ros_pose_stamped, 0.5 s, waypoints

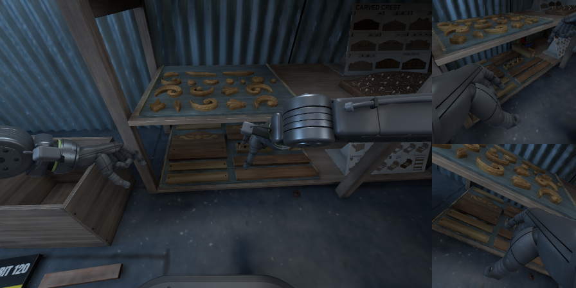R 447 -77 417, 2 31 -95, 100 -6 0, 51, tips 13 -4 104, 13 84 105, 5 36 62, -8 34 55, -18 33 50. L 385 192 413, -16 -59 -79, -96 27 0, 33, tips 13 -8 105, 13 -71 105, 5 -36 63, -8 -33 55, -18 -32 50. Base. Head 0 42. Camera 135 0 729, 74 0 -67, 0 -100 0
right_pose: {position: {x: 0.4473, y: -0.0773, z: 0.4169}, orientation: {x: -0.718, y: -0.678, z: -0.113, w: 0.107}}
right_gripper: {position: 0.0514}
right_thumb: {thumb_x: 0.0128, thumb_y: -0.0038, thumb_z: 0.1040}
right_index: {index_x: 0.0126, index_y: 0.0841, index_z: 0.1048}
right_middle: {middle_x: 0.0054, middle_y: 0.0363, middle_z: 0.0621}
right_ring: {ring_x: -0.0084, ring_y: 0.0339, ring_z: 0.0554}
right_little: {little_x: -0.0183, little_y: 0.0332, little_z: 0.0499}
left_pose: {position: {x: 0.3854, y: 0.1922, z: 0.4128}, orientation: {x: 0.571, y: -0.754, z: 0.196, w: 0.258}}
left_gripper: {position: 0.0334}
left_thumb: {thumb_x: 0.0128, thumb_y: -0.0078, thumb_z: 0.1046}
left_index: {index_x: 0.0126, index_y: -0.0710, index_z: 0.1055}
left_middle: {middle_x: 0.0049, middle_y: -0.0365, middle_z: 0.0626}
left_ring: {ring_x: -0.0084, ring_y: -0.0333, ring_z: 0.0551}
left_little: {little_x: -0.0179, little_y: -0.0324, little_z: 0.0502}
base: {forward: 0.0000, left: 0.0000, turn_left: 0.000}
head: {pan: -0.001, tilt: 0.732}

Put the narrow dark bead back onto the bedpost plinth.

right_pose: {position: {x: 0.4699, y: -0.1670, z: 0.3339}, orientation: {x: -0.819, y: -0.551, z: -0.129, w: 0.089}}
right_gripper: {position: 0.0338}
right_thumb: {thumb_x: 0.0130, thumb_y: 0.0077, thumb_z: 0.0919}
right_index: {index_x: 0.0127, index_y: 0.0715, index_z: 0.0931}
right_middle: {middle_x: 0.0046, middle_y: 0.0363, middle_z: 0.0622}
right_ring: {ring_x: -0.0083, ring_y: 0.0329, ring_z: 0.0554}
right_little: {little_x: -0.0172, little_y: 0.0333, little_z: 0.0504}
left_pose: {position: {x: 0.3855, y: 0.1921, z: 0.4126}, orientation: {x: 0.572, y: -0.754, z: 0.196, w: 0.258}}
left_thumb: {thumb_x: 0.0120, thumb_y: -0.0072, thumb_z: 0.1049}
left_index: {index_x: 0.0125, index_y: -0.0715, index_z: 0.1054}
left_middle: {middle_x: 0.0049, middle_y: -0.0366, middle_z: 0.0619}
left_ring: {ring_x: -0.0081, ring_y: -0.0333, ring_z: 0.0548}
left_little: {little_x: -0.0176, little_y: -0.0325, little_z: 0.0503}
base: {forward: 0.0000, left: 0.0001, turn_left: 0.000}
